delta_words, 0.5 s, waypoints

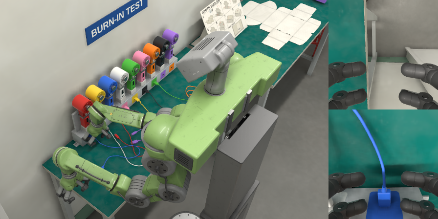R -301 1495 1192, -17 97 15, -62 1 -78, 39, tips 18 -27 131, 18 28 130, -18 28 130, -18 -28 130. L -336 1422 838, 0 100 0, -61 0 -79, 38, tips 18 27 131, 18 -27 131, -18 -27 130, -18 27 130. Base. Camera 1531, 2 73 68, 100 -3 0

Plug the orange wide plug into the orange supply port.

R right 90 up 40 near 40 tipaway 0 close 1t500500499i500500500m500500500r500501500 L tipaway 0 open 1t501501500i500500500m500500500r500500500 B500500500
